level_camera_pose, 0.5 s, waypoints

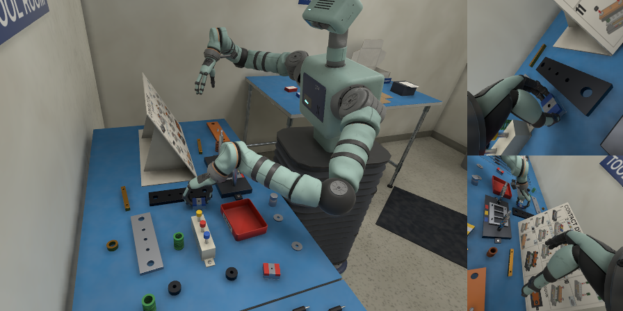R -79 378 1087, 0 100 0, -47 0 -88, 81, tips 13 -10 103, 18 89 104, 3 90 105. L -66 596 667, 0 100 0, 99 0 15, 34, tips 13 -15 104, 20 -62 105, 5 -62 105. Base. Camera 619, 4 53 85, 100 -7 0
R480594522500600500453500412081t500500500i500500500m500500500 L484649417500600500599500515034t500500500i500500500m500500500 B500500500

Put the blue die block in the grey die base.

L487635426500600500598500518019t503473492i499514497m499514496
